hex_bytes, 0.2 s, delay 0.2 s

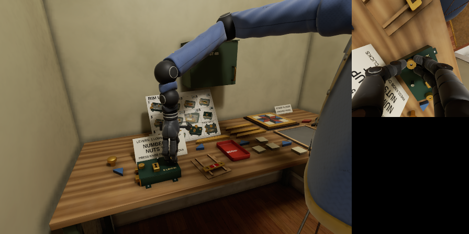R -32 418 664, 1 100 0, -25 0 -97, 16, tips 0 -21 177, 15 16 179, -15 19 178. Base. Camera 484, -2 34 94, 100 5 0

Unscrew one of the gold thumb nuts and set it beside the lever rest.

7F38007FF8047FA36BFFF8008867B480078B7C880079D7CF800800800
